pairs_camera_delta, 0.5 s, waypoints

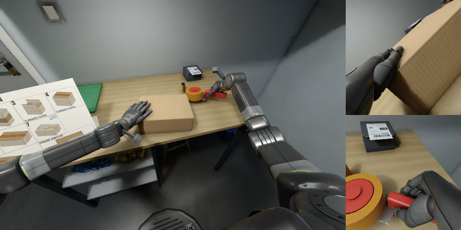R 230 -132 816, -45 53 72, 39 -61 69, 16, tips 16 31 124, 21 62 125, 4 61 125, -12 58 121, -28 58 109. L -154 38 658, 14 31 94, -30 92 -26, 30, tips 55 -104 74, 27 -144 96, 4 -154 102, -17 -145 97, -40 -123 85. Base. Head -17 43. Camera 550, 1 -69 -72

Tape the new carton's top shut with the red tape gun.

R: position x=+38 y=-40 z=-52 rotation rx=+8.0 ry=-4.4 rz=-2.8 grip=-15 thumb thumb_x=+2 thumb_y=+37 thumb_z=-18 index index_x=-1 index_y=-21 index_z=-9 middle middle_x=+0 middle_y=-10 middle_z=-4 ring ring_x=+0 ring_y=-2 ring_z=-1 little little_x=+0 little_y=-1 little_z=+0 | L: position x=-1 y=+9 z=+7 rotation rx=-2.0 ry=-0.7 rz=+0.5 grip=-3 thumb thumb_x=+1 thumb_y=+1 thumb_z=+1 index index_x=+0 index_y=+3 index_z=+3 middle middle_x=+0 middle_y=+6 middle_z=+6 ring ring_x=+0 ring_y=+4 ring_z=+3 little little_x=+0 little_y=+0 little_z=+0 | base forward=+0 left=+0 turn_left=+0.0 | head pan=+0.1 tilt=+0.0
